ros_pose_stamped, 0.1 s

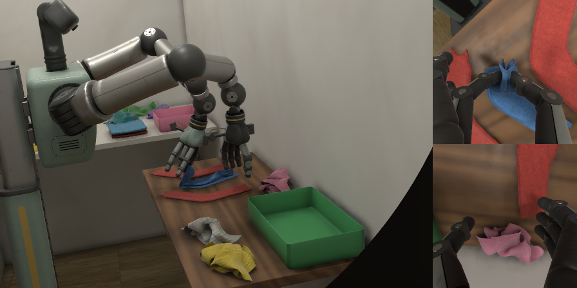R 545 -194 101, 0 0 -100, -11 99 0, 89, tips 0 -54 145, 23 53 146, 0 53 147, -23 53 147. L 423 29 65, -34 14 -93, 69 71 -15, 5, tips 0 13 144, 23 -77 145, 0 -9 145, -23 -84 143. Base. Camera -3 -1859 686, 27 92 -27, 95 -30 -9
right_pose: {position: {x: 0.5448, y: -0.1943, z: 0.1011}, orientation: {x: -0.056, y: 0.998, z: 0.000, w: 0.001}}
right_gripper: {position: 0.0893}
right_thumb: {thumb_x: 0.0000, thumb_y: -0.0543, thumb_z: 0.1451}
right_index: {index_x: 0.0230, index_y: 0.0527, index_z: 0.1464}
right_middle: {middle_x: 0.0000, middle_y: 0.0528, middle_z: 0.1467}
right_ring: {ring_x: -0.0230, ring_y: 0.0528, ring_z: 0.1467}
left_pose: {position: {x: 0.4233, y: 0.0294, z: 0.0650}, orientation: {x: -0.383, y: -0.904, z: 0.000, w: 0.190}}
left_gripper: {position: 0.0047}
left_thumb: {thumb_x: 0.0000, thumb_y: 0.0132, thumb_z: 0.1436}
left_index: {index_x: 0.0230, index_y: -0.0773, index_z: 0.1450}
left_middle: {middle_x: 0.0000, middle_y: -0.0092, middle_z: 0.1445}
left_ring: {ring_x: -0.0230, ring_y: -0.0836, ring_z: 0.1434}
base: {forward: 0.0000, left: 0.0000, turn_left: 0.000}

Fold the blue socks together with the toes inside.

right_pose: {position: {x: 0.5449, y: -0.1944, z: 0.1011}, orientation: {x: -0.056, y: 0.998, z: 0.000, w: 0.001}}
right_gripper: {position: 0.0901}
right_thumb: {thumb_x: 0.0000, thumb_y: -0.0541, thumb_z: 0.1450}
right_index: {index_x: 0.0230, index_y: 0.0531, index_z: 0.1463}
right_middle: {middle_x: 0.0000, middle_y: 0.0524, middle_z: 0.1466}
right_ring: {ring_x: -0.0230, ring_y: 0.0524, ring_z: 0.1467}
left_pose: {position: {x: 0.4354, y: 0.0228, z: 0.0625}, orientation: {x: -0.382, y: -0.899, z: 0.003, w: 0.213}}
left_gripper: {position: 0.0000}
left_thumb: {thumb_x: 0.0000, thumb_y: 0.0098, thumb_z: 0.1425}
left_index: {index_x: 0.0230, index_y: -0.0780, index_z: 0.1451}
left_middle: {middle_x: 0.0000, middle_y: -0.0041, middle_z: 0.1424}
left_ring: {ring_x: -0.0230, ring_y: -0.0876, ring_z: 0.1406}
base: {forward: 0.0001, left: 0.0001, turn_left: 0.000}
